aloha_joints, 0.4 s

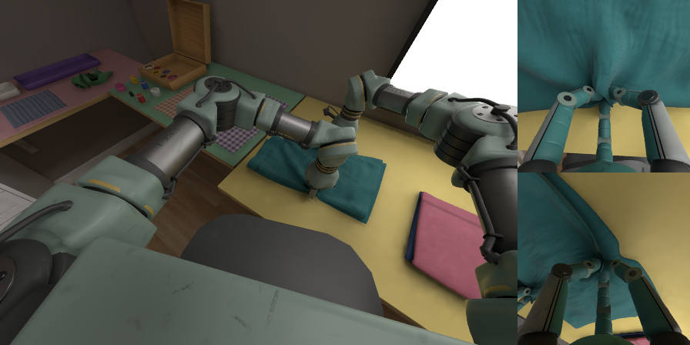R joints 90 16 -106 55 -106 95 -95, 621 -146 34, -7 2 -100, 23 -97 -4, 0, tips 0 -14 146, 5 2 148, -4 2 147. L joints 87 0 -103 94 -126 91 -8, 436 -91 15, 8 -2 -100, 23 -97 4, 5, tips 0 14 144, 7 -4 143, -9 -4 144. Torso joints 315. Base. Camera 97 16 540, 56 14 -81, 24 -97 0
[1.520, 0.001, -1.793, 1.642, -2.203, 1.596, -0.133, 0.04, 0.000, 0.014, 0.144, 0.007, -0.004, 0.143, -0.009, -0.004, 0.144, 1.571, 0.285, -1.856, 0.956, -1.843, 1.650, -1.659, 0.00, 0.000, -0.014, 0.146, 0.005, 0.002, 0.148, -0.004, 0.002, 0.147, 0.315, 0.000, 0.000, 0.000]

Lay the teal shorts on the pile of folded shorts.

[1.518, 0.001, -1.795, 1.639, -2.204, 1.595, -0.134, 0.11, 0.000, -0.006, 0.132, -0.019, 0.011, 0.121, 0.018, 0.011, 0.121, 1.573, 0.292, -1.854, 0.980, -1.845, 1.648, -1.643, 0.23, 0.000, 0.009, 0.132, -0.025, -0.014, 0.119, 0.024, -0.014, 0.120, 0.315, 0.000, 0.000, 0.000]
